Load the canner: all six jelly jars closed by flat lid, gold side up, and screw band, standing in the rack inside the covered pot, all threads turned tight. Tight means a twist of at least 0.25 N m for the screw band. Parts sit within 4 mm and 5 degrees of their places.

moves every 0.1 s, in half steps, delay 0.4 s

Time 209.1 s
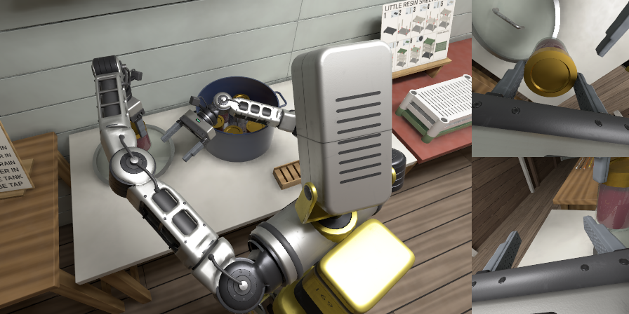C554 R451676380432524431429500570095e558675405 L421667394500600501581500441072e446624327

B500500443
L502496501499502502500 B500500435
B500500430
R502498501 L502498501500500500500 B500500426
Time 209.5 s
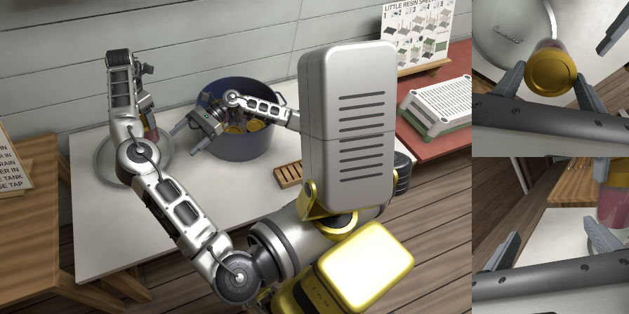C554 R459676390426524438436500577095e571675403 L431667406500600501575500434072e450624339

B500500423
L503496499 B500500422
B500500424
B500500427
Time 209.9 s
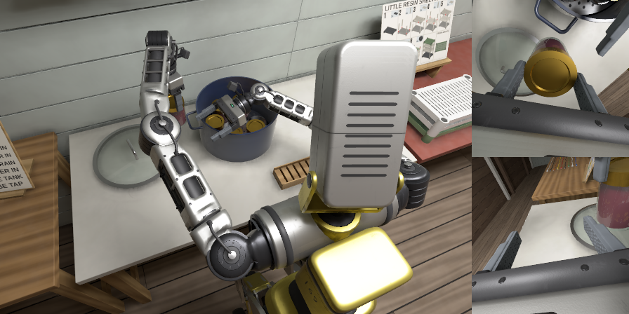C554 R479676406415524454453500588095e592675397 L455667428500600500559500420072e461624360

B500500432
B500500438
R498500499 L498496499 B500500446
B500500455
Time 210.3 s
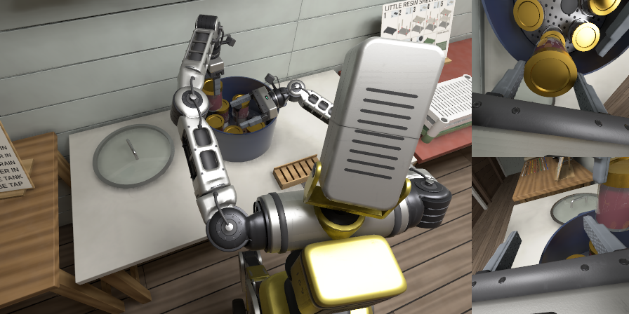C554 R506676421406524475475500597095e613675385 L487667447500600500539500408072e477624379

B500500465
R498500499 B500500475
L496498498 B500500487
R496500498
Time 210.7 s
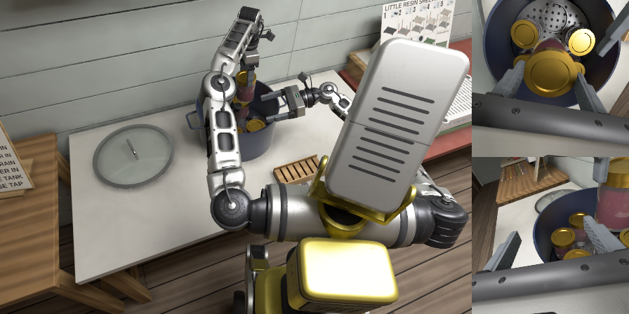C554 R526676426403524491491500600095e624675376 L512667456500600500524500403072e488624389

L496496500
hold
L501496498
hold
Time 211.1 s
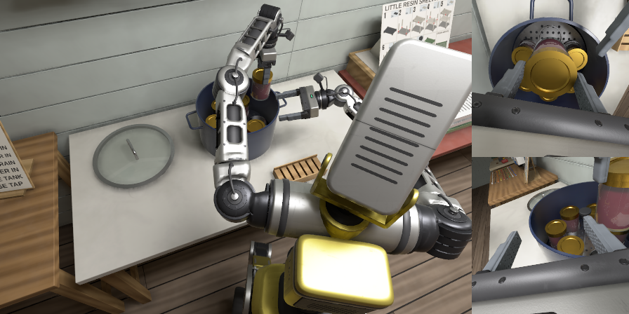C554 R536676428403524499499500600095e629675370 L524667459500600500516500401072e495624393

hold
hold
R512500497 L500496500500490500500
R527500495 L500496500500478500500
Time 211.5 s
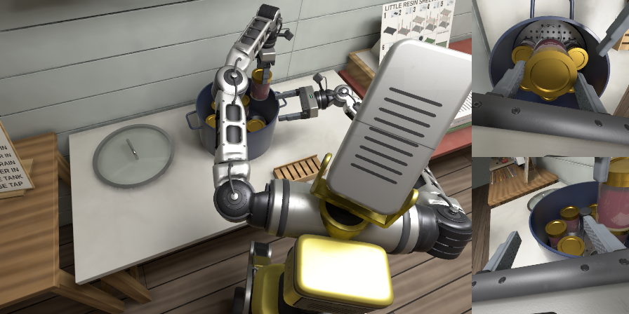C554 R536676428403524499499500600095e629675370 L524667458500600500516500401072e495624393

R550500492 L503496499500466500500
R567498489 L501496498500462500500
R558498489 L501494498500474500500
R536500493 L500496500500490500500
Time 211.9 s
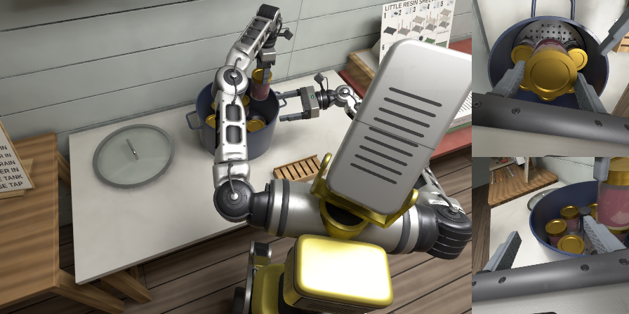C554 R538677428403525499499500600095e630675370 L524667459500600500521500402072e495624393

R515500496
hold
L501496498
hold
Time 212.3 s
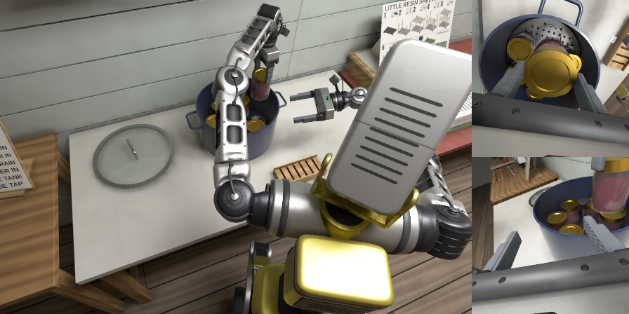C554 R549676426403524499499500600095e639676366 L524667459500600500542500409072e495624393

hold
L500496500500498500500
L500498500
L501508498
L501524498
L500556500
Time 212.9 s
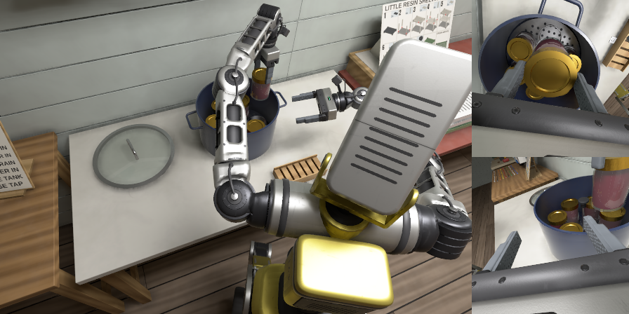C554 R551676425403524499499500600095e640676365 L524667459500600500542500409072e495624393

L500584500
L500604500
L500610500
L501606498
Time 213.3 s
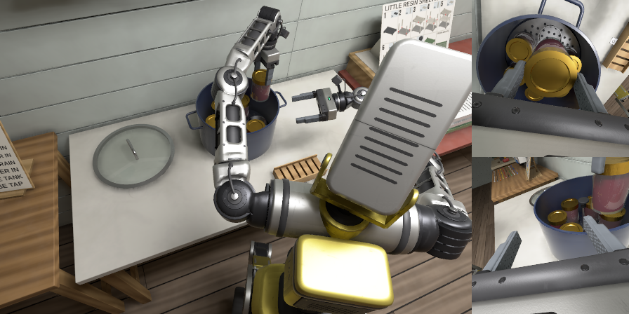C554 R551676425403524499499500600095e640676365 L524671459500600500542500409072e493627394

L501590498
L500564500501500498500
L500544500
L501532498
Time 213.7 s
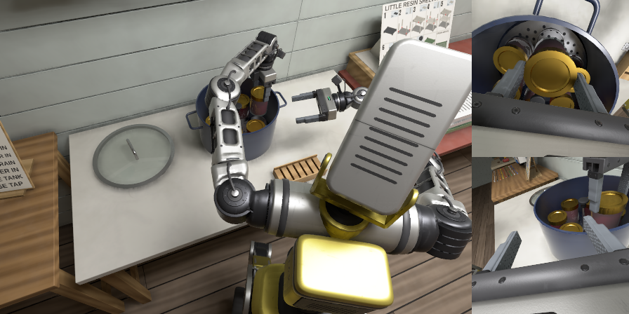C554 R550676425403524499499500600095e640676365 L524695459500600500542500409072e489637395

L501524498
L500514500
L500506500
hold
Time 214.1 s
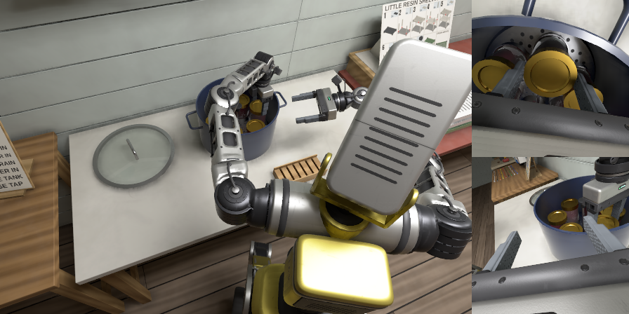C554 R550676425403524499499500600095e640676365 L524709459501600500543500410072e489643396

hold
L500502500500500500512
hold
hold
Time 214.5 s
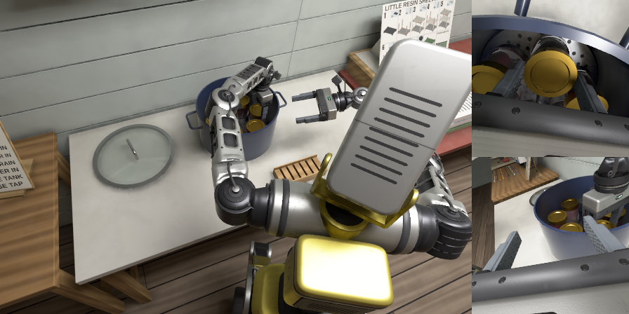C554 R551676425403524499499500600095e640676365 L524712459501600500543500410072e490645396

L498498499
L498484499
L496466498500498500500
L485436495500494500500
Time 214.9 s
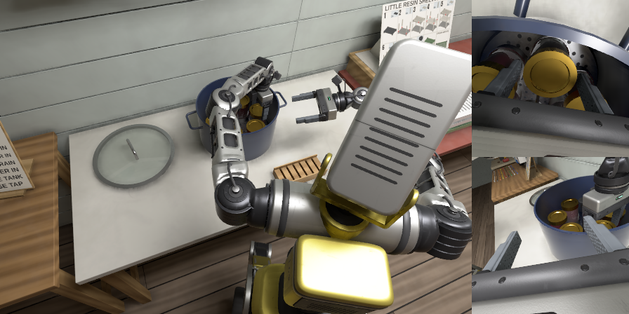C554 R551676425403524499499500600095e640676365 L524712459501600500542500409084e490645396

L467412491500488500500
L434408480500474500500e436442481
L408422470498464499500e414446467
L393452465498460499500
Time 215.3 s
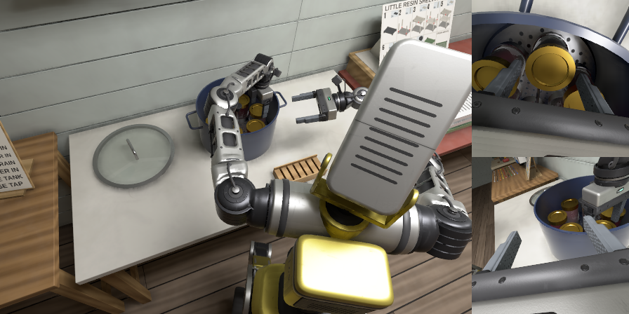C554 R551676425403524499499500600095e640676365 L524707458501600500543500410084e489643396

L388478465497458501500
L386494465497456501500
L386498465499456502466
L386500465499456502500
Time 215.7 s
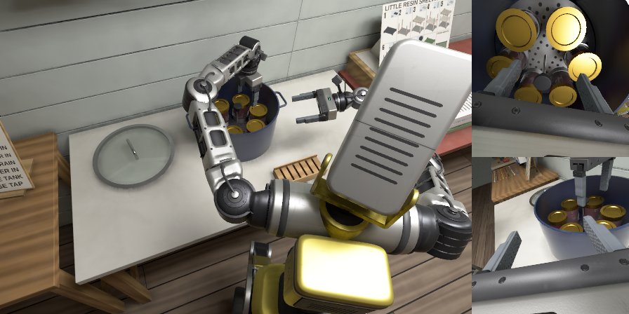C554 R551676425403524499499500600095e640676365 L505688453501600501564500423084e470630389

L388500465498456499500
L388500465498458499500
L386500465499458502500
L388500465499456502500
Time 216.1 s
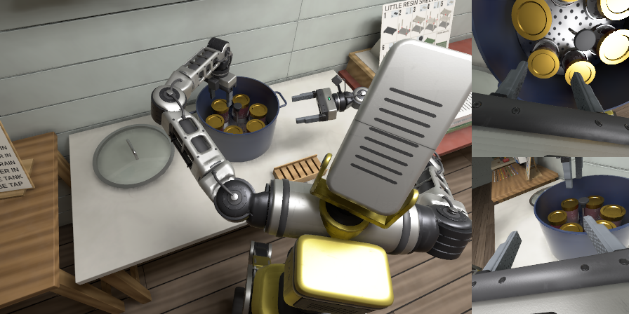C554 R551676425403524499499500600095e640676365 L483687446500600501584500445053e456630381

L388500465499456502500
L388500465500458500500e467508456
L388500465500458500500e473508459
L388502465499456502500e478512466
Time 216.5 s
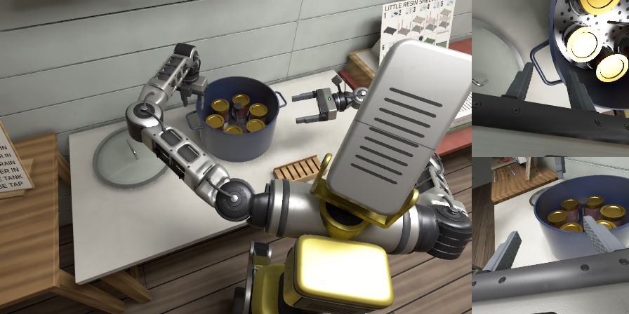C554 R551676425403524499499500600095e640676365 L455687438501600500598500480050e440633367

L388508465499456502500e483512475
L388528465499458502500e488514479
L390550466500458500500
L396570467500460500500
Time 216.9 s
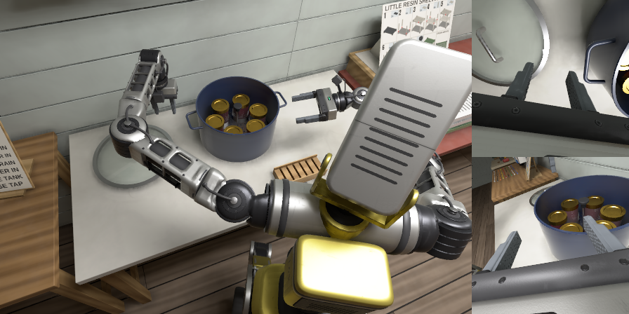C554 R551676425403524499499500600095e640676365 L430687430500600500599499513050e434636358

L408578470499464502500
L438558482499476502500
L467532491501488503500
R502500501 L487512499
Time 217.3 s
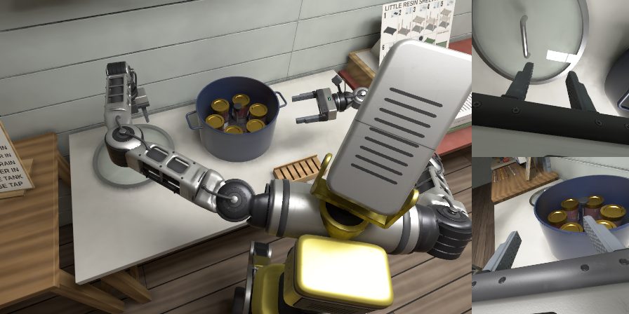C554 R551676425403524499499500600095e640676365 L406697422501600500590499543050e432640355

hold
L502500501500500500500
L502500501
L500502500
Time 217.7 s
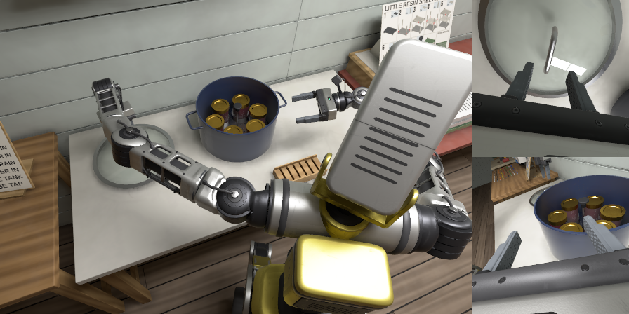C554 R551676425403524499499500600095e640676365 L397706420500600500584500554050e433642358

L500506500
L502514501
L502536501
L501556503
L500568500
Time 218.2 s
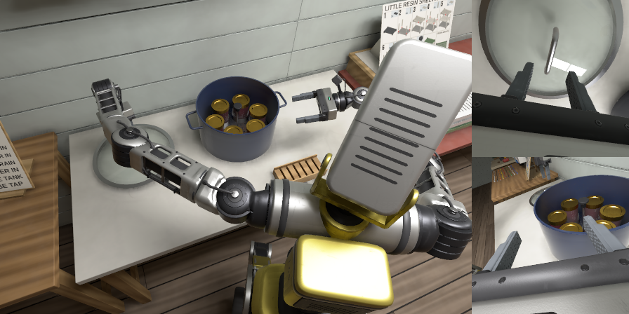C554 R551676425403524499499500600095e640676365 L397706420500600500584500554050e433643358

L500566500
L500546500
L500522500
L500508500
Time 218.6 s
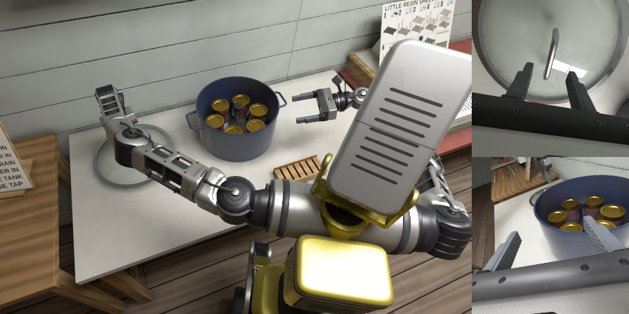C554 R551676425403524499499500600095e640676365 L397715420500600500584500554050e435646360

hold
hold
L500498500500500500460
L500500500500500500460
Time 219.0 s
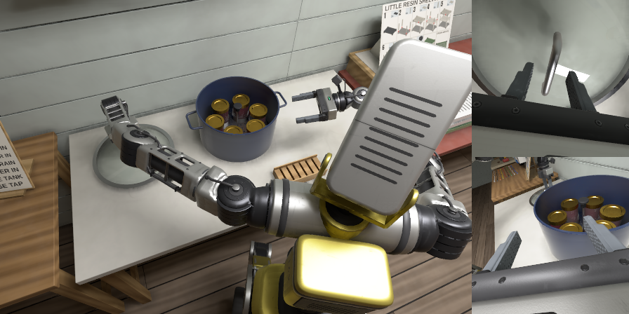C554 R551676425403524499499500600095e640676365 L397724420500600500584500554050e436649362

L500500500500500500460
L500500500500502500488
hold
hold
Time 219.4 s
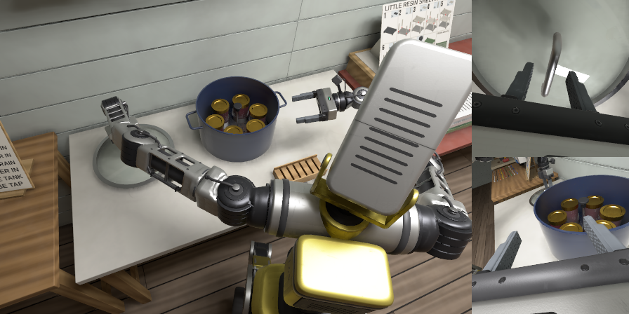C554 R551676425403524499499500600095e640676365 L397724420500600500584500554026e436649362

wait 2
L502494501
L501484503
L499460502
L500436500
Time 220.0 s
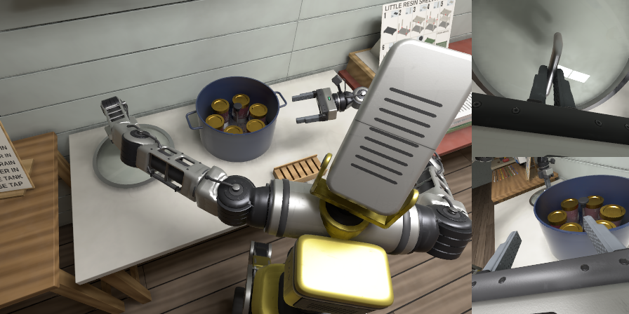C554 R551676425403524499499500600095e640676365 L397724420500600500584500554012e436649362

L500416500501498498500
L500410500
L502410501
L506412501502504501500
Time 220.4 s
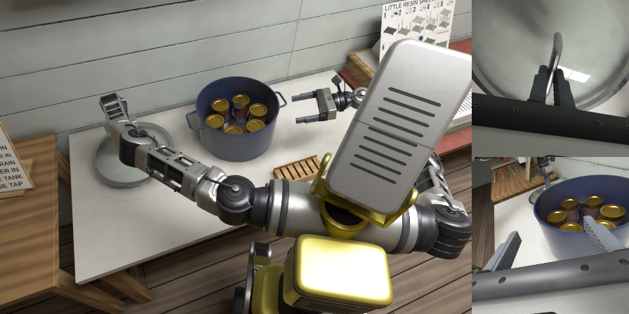C554 R551676426403524499499500600095e640676365 L397717420500600499585501553012e434646360

L523412508502512501500e497468492
L542414515500520500500e502470492
L561412520500528500500e502472496
L576416522501536498500e504472502
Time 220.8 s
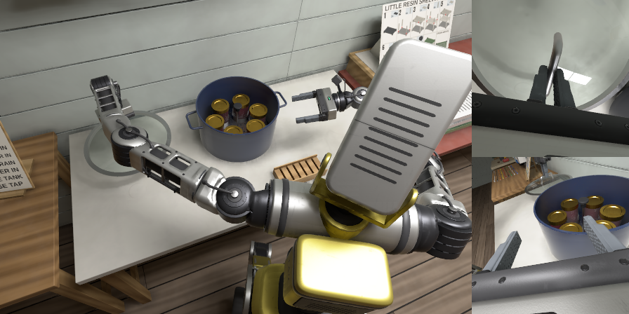C554 R551676426403524499499500600095e640676365 L398699420500600500585500553012e433641357

L583430525501540498500e508476502
L583450525501540498500e509480509
L583470525500540500500
L584486524500540500500
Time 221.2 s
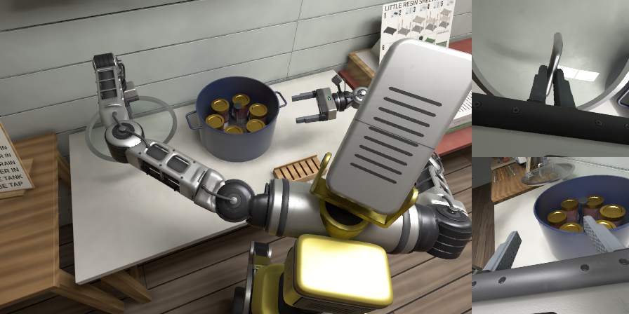C554 R550676425403524499499500600095e640676365 L410681424500600499594500534011e433634356

L584492524503540499500
L583494525501540498500
L583494525500540500500
L584494524500540500500
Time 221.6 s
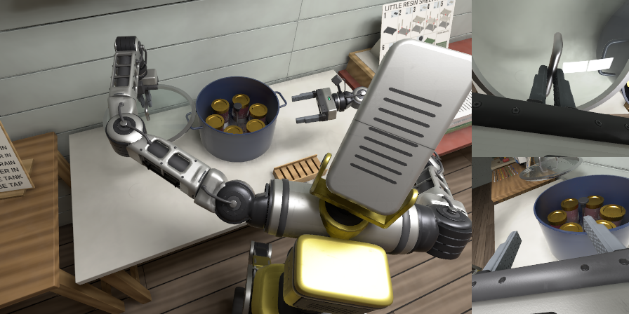C554 R551676426403524499499500600095e640676365 L428674429500600499600500504011e435631359

L582494523500538500500
L582494523501538498500
L584494524501540498500e529484531
L584494524500540500500e534482531
